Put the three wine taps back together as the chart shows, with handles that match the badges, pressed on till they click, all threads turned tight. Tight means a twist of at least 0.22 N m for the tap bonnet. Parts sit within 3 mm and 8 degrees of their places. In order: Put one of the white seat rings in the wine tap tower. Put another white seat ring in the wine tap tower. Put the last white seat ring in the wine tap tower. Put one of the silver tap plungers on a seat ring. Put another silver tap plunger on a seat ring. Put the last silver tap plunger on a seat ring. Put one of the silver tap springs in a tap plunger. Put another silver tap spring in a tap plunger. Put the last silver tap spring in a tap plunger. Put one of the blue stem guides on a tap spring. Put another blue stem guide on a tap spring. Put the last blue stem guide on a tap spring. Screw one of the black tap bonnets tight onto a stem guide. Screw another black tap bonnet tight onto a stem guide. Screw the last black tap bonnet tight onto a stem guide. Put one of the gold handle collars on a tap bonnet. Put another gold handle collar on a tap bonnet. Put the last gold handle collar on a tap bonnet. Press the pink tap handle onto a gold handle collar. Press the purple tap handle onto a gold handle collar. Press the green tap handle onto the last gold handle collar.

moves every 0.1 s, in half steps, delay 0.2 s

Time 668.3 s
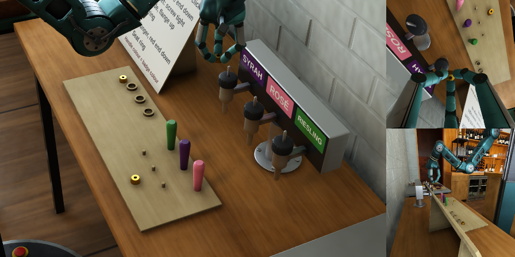C541 R525690533499600500416499555013t500485652i512507652m487508652e459663516

R507514500i487492492m512492493
hold
hold
R500500500500502500500
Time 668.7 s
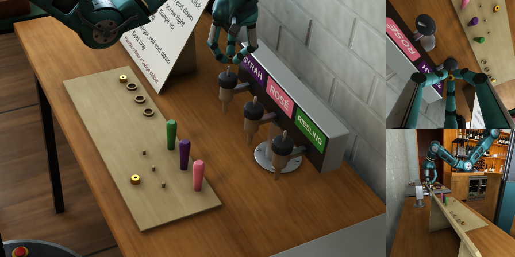C541 R528692533500600500417500556013t500485652i512507652m487508652e460662516

hold
Ri488492493m512492493
R498504501i488492493m512492493
R497514499i488492493m512492493
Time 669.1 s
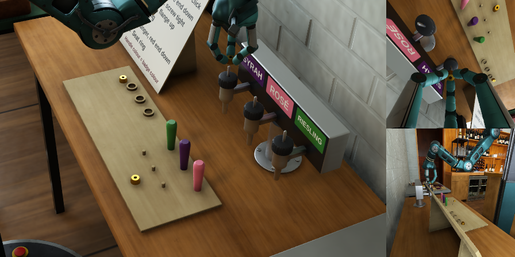C541 R528692533500600500418500557013t500485652i512507652m487508652e460662516

R499520498i488492493m511492493
R499518498i488492492m511492493
R500512500i488492492m511492493
R500506500i488492493m511492494
